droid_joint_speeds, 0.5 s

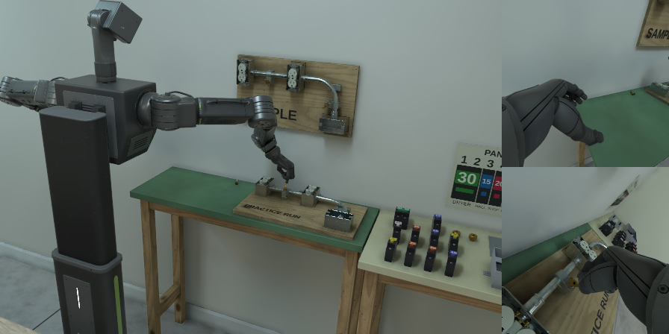R joints 89 48 -125 77 61 -71 124, 551 -436 979, 0 0 -100, 17 -98 0, 0, tips 27 49 72, 14 46 106, 5 38 70, -9 35 68, -20 35 65. L joints 65 84 -99 123 11 -2 111, 432 218 1068, 7 -71 -70, -99 3 -14, 64, tips 13 -1 104, 18 -78 105, 3 -77 105, -11 -78 102, -23 -79 90. Torso joints 882. Base. Camera -1105 -1004 1717, 85 37 -36, 41 -91 3

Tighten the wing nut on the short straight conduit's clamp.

[-0.05, 0.00, 0.00, -0.10, 0.00, 0.07, -0.06, 1.00, -0.001, -0.001, -0.001, 0.000, 0.000, 0.000, 0.000, 0.000, 0.000, -0.001, 0.000, -0.004, 0.000, 0.001, -0.005, 0.00, 0.00, 0.00, 0.00, 0.00, 0.00, 0.00, 0.20, 0.000, 0.000, 0.000, 0.000, 0.000, 0.000, 0.000, 0.000, 0.000, 0.000, 0.000, 0.000, 0.000, 0.000, 0.000, 0.000, 0.000, 0.000, 0.000]
